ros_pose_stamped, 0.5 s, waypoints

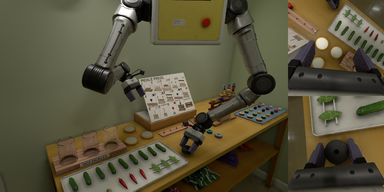R -60 -41 39, -36 60 -71, 86 52 0, 54. L 92 214 280, -35 -51 -79, -84 55 2, 94. Base. Camera -874 232 594, 95 -5 -31, -5 -100 0
right_pose: {position: {x: -0.0603, y: -0.0414, z: 0.0391}, orientation: {x: -0.455, y: -0.805, z: -0.187, w: 0.332}}
right_gripper: {position: 0.0544}
left_pose: {position: {x: 0.0925, y: 0.2142, z: 0.2797}, orientation: {x: 0.451, y: -0.831, z: 0.146, w: 0.291}}
left_gripper: {position: 0.0940}
base: {forward: 0.0000, left: 0.0000, turn_left: 0.000}

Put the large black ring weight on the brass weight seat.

right_pose: {position: {x: 0.0369, y: -0.1345, z: 0.1652}, orientation: {x: -0.483, y: -0.788, z: -0.199, w: 0.326}}
right_gripper: {position: 0.0448}
left_pose: {position: {x: 0.0926, y: 0.2139, z: 0.2795}, orientation: {x: 0.451, y: -0.831, z: 0.146, w: 0.291}}
base: {forward: -0.0001, left: 0.0000, turn_left: 0.000}
